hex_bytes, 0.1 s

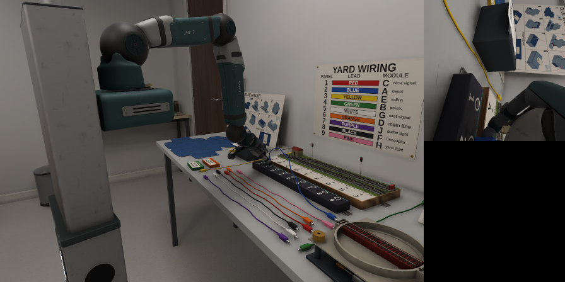R 224 361 1073, 67 75 -1, 16 -12 98, 0, tips 15 38 123, 20 58 126, 7 45 63. Base. Camera 417, -1 24 97, 100 4 0

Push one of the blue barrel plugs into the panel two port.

8077F98087D5808848FFF800800800800800800800800800800800800
